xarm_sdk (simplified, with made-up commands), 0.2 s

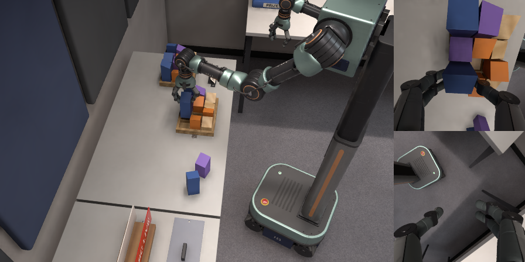R 382 -346 166, 0 0 -100, 92 -39 0, 59, tips 0 -39 145, 12 37 147, -12 38 147. L 595 241 142, 1 1 -100, -92 -38 -1, 42, tips 0 30 145, 12 -29 146, -12 -29 146. Base. Camera -57 1262 1365, 32 -55 -77, -87 -50 0
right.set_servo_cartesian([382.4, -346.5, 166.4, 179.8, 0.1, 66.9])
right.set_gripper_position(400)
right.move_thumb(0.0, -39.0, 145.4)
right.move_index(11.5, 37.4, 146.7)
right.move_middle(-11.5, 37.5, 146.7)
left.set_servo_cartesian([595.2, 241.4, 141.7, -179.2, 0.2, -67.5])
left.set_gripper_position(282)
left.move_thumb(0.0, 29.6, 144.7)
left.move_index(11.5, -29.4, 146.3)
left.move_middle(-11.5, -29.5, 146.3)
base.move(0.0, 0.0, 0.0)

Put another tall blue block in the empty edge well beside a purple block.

right.set_servo_cartesian([381.9, -346.6, 166.5, 179.7, 0.1, 66.9])
right.set_gripper_position(402)
right.move_thumb(0.0, -39.2, 145.4)
right.move_index(11.5, 37.8, 146.7)
right.move_middle(-11.5, 37.9, 146.8)
left.set_servo_cartesian([594.6, 241.2, 136.6, -179.1, 0.1, -67.5])
left.set_gripper_position(184)
left.move_thumb(0.0, 4.5, 136.1)
left.move_index(11.5, -9.2, 140.5)
left.move_middle(-11.5, -9.3, 140.4)
